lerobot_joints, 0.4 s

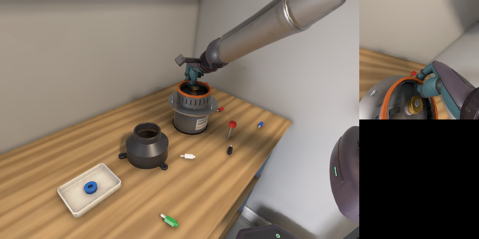R joints -39 50 -51 99 -21 8 72, 648 -73 153, 18 -18 -97, 74 -62 25, 0, tips 16 41 123, 23 52 125, 9 53 123, -10 41 58, -21 40 53. Torso joints 709. Base. Camera 311 544 483, 42 -70 -58, -82 -56 8
{"j1.pos": -38.7, "j2.pos": 50.0, "j3.pos": -50.6, "j4.pos": 98.9, "j5.pos": -20.6, "j6.pos": 8.4, "j7.pos": 72.0, "grip.pos": 0, "thumb_x.pos": 15.8, "thumb_y.pos": 40.5, "thumb_z.pos": 123.2, "index_x.pos": 23.0, "index_y.pos": 52.3, "index_z.pos": 125.1, "middle_x.pos": 8.9, "middle_y.pos": 52.5, "middle_z.pos": 123.4, "ring_x.pos": -9.5, "ring_y.pos": 40.8, "ring_z.pos": 57.7, "little_x.pos": -21.3, "little_y.pos": 40.1, "little_z.pos": 52.7, "t1.pos": 708.7, "forward.pos": 0.0, "left.pos": 0.0, "turn_left.pos": 0.0}

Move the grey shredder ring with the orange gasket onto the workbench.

{"j1.pos": -38.4, "j2.pos": 49.3, "j3.pos": -50.2, "j4.pos": 99.0, "j5.pos": -20.7, "j6.pos": 8.8, "j7.pos": 71.6, "grip.pos": 0, "thumb_x.pos": 20.4, "thumb_y.pos": 75.3, "thumb_z.pos": 103.5, "index_x.pos": 19.0, "index_y.pos": 33.8, "index_z.pos": 116.0, "middle_x.pos": 4.9, "middle_y.pos": 37.5, "middle_z.pos": 115.4, "ring_x.pos": -10.5, "ring_y.pos": 42.1, "ring_z.pos": 56.3, "little_x.pos": -21.1, "little_y.pos": 40.6, "little_z.pos": 52.3, "t1.pos": 708.9, "forward.pos": 0.0, "left.pos": -0.2, "turn_left.pos": 0.0}
